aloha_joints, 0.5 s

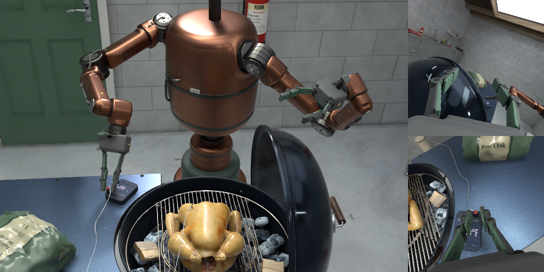R joints 79 24 -63 71 -126 62 38, 723 113 53, 54 28 -79, 46 -89 0, 24. L joints -21 44 73 111 -63 65 -24, 341 584 386, 96 -27 1, -26 -93 25, 97. Torso joints 399. Camera 1501 1156 1126, -65 -52 -56, -64 77 2
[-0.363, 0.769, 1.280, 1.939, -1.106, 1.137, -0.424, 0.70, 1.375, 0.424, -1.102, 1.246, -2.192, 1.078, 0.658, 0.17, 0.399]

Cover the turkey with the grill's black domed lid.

[-0.420, 0.568, 1.364, 1.757, -0.813, 1.353, -0.411, 0.31, 1.399, 0.475, -1.086, 1.346, -2.171, 1.141, 0.698, 0.22, 0.399]
